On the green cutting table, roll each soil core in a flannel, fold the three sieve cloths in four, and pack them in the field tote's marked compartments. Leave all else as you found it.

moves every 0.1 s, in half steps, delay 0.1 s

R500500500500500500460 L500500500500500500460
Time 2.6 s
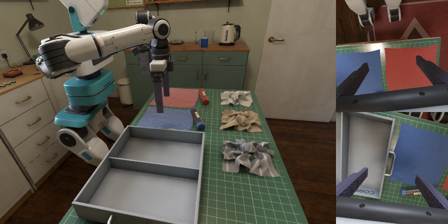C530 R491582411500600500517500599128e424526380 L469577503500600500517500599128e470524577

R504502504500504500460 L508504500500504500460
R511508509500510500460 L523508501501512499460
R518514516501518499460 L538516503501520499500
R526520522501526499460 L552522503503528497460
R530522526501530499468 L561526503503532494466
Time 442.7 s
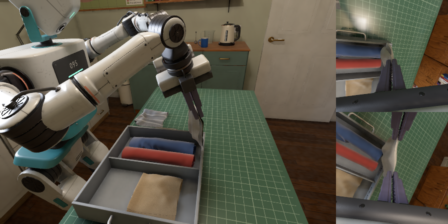C530 R517572365532592523594466508004e438541318 L514572391535592482594466509003e461515475

B500500431
B500500437
B500500445
L501498501 B500500455
R501498501 B500500466
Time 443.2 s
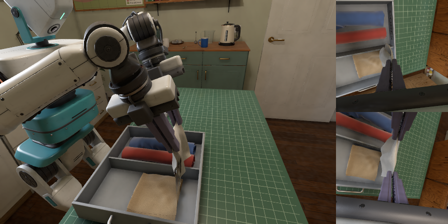C530 R497572332536592515593466485004e408541305 L501572357530592474593466486003e470515450

B500500478
R503500503 L501500504 B500500490
hold
hold
R500500500
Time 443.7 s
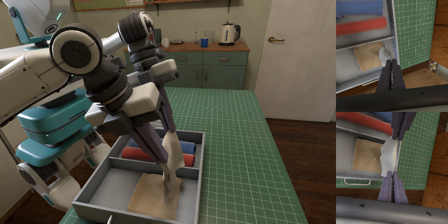C530 R492572325537592513592466480004e400541303 L498572351528592472592466480003e472515444

hold
hold
hold
hold
hold
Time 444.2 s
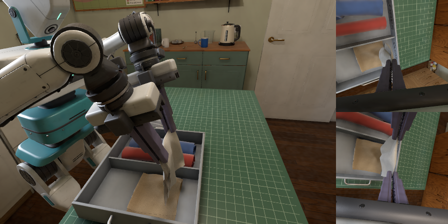C530 R492572325537592513592466480004e400540303 L498572350528592472592466480003e472515444

hold
hold
R500510497 L500510497
R497520494 L499520493500502500500
R497532491500502500500 L499532490
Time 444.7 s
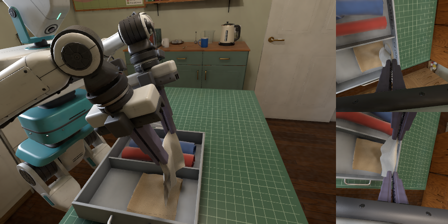C530 R492573325537592513592466480004e400541303 L498573350528592472592466480003e472515444

R496540490 L497542491500502500500
R495548494 L495548494
R493552498 L493550498
R489548502 L490546501
R483540502 L484540504e504506502
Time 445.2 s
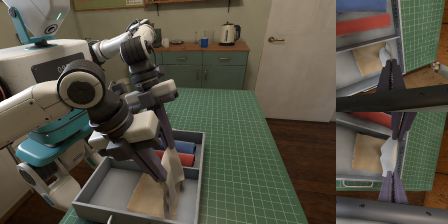C530 R491585323537592512592466480004e396547300 L496585348528592472592466479003e474521442

R480534505 L480534505
R476534506501500501500 L477534508
R473534506503502503500 L474534508501500504500
R473532506503500506500 L473532506503500506500
R473532506501500507500 L473532506503500506500
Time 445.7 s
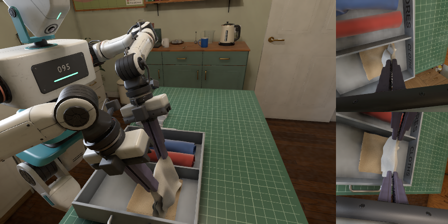C530 R484596325536592513592467479004e390552297 L490596350526592472592468479003e475523443

R472530505501500507500 L471532508501500504500
R470530506 L471530508501500504500
R470532506501500504500 L470530506501502504500
R472532505503500506500 L472532505501502507500e500506497
R473532506503500506500 L473532506501500507500e500506497
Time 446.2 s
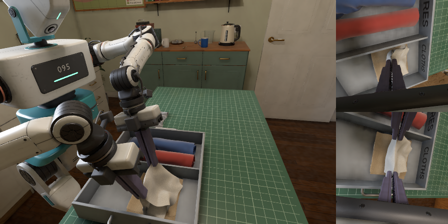C530 R476605326531594514594472479004e385555295 L482605352522594474593472478003e476527443

R471530508500500506500 L471530508501500504500
R471528508500500506500 L471528508501500504500
R474524505501500507500 L476524506501500507500
R479520504503500509500 L479520504503500509500
R481520504503500509500 L481518504501500507500
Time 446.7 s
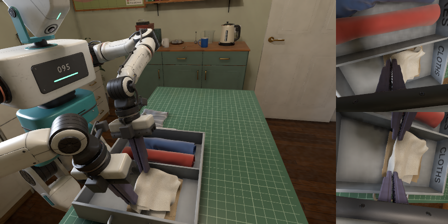C530 R469612328526595515595478478004e381558294 L475612353516595475595478478003e477529442

R481518504501500507500 L480518505501500507500
R480518505501500507500 L480518505501500507500
R480516505501500507500 L481516504501500507500
R484514504503500506500 L484514504503500506500
R489510502501500504500 L489510502501500504500
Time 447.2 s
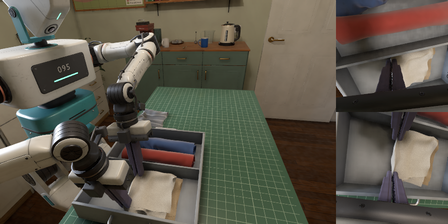C530 R464617329519597517596485478004e380559294 L470617355510597476596484478003e477533442

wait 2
R500500500
L500500500
R500500500500500500526 L499500501500500500527
R496500501 L494500503
R489502502 L489502502
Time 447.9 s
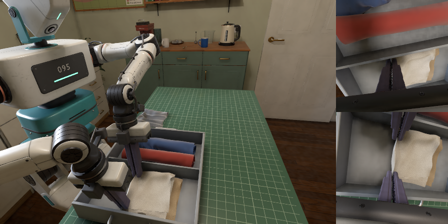C530 R463618329518597517597486478004e380560294 L468618355509597476597486478003e477534442

R484502504 L486502502
R484502504 L484502504
R483502505 L483502505
R481502504 L481502504
R481502504 L481504504
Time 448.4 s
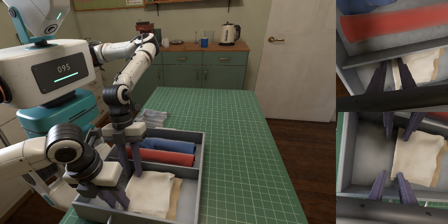C530 R459619330518597517597486478030e376560293 L465619356509597476596486478030e477533442

R483504505 L481504504
R484502504 L484502504
R486500502 L486498502e496490496
R489496502 L487494504
R491488503 L490488504
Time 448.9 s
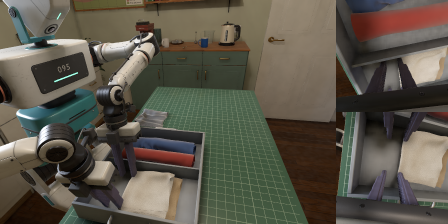C530 R454619331518597517597486478030e372560292 L460619357509597476597486478030e477532441

R496470501 L499472501
R503452500 L504454499
R511438498 L513438496
R523428495 L521428496
R527426494 L527424494e494466508
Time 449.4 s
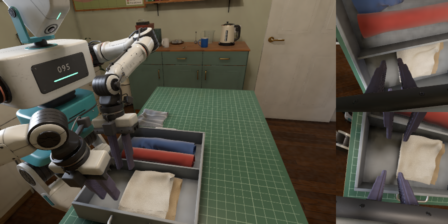C530 R454609331518597517597486478030e373556292 L460609357509597476596486478030e476528443

R528428495 L527428494e491466505
R524440494 L524440494
R520456495 L519458496
R511476498 L511476498
hold
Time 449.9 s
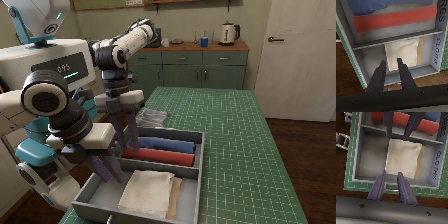C530 R460592330518597517597486478030e382550294 L466592355509597476596486478030e475521445

hold
hold
B500500504
B500500517
B500500534
R503500503 B500500548
